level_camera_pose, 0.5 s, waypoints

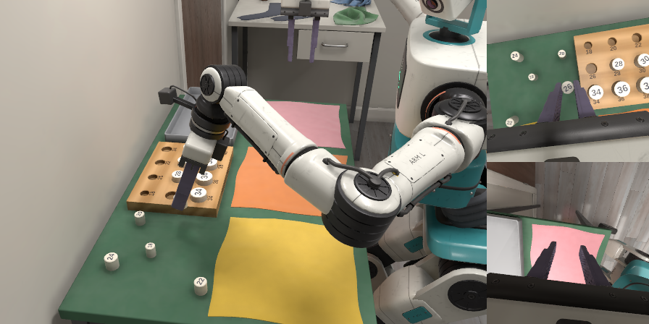R 167 470 1259, -1 100 -9, 99 0 -12, 50. L -118 548 704, -34 94 4, 12 0 99, 25. Base. Camera 1468, 0 55 83, 100 0 0
R542617565499600491599500488050 L470637426466594504512500599025 B500500500

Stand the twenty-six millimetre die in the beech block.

L464638441466594504513500599020
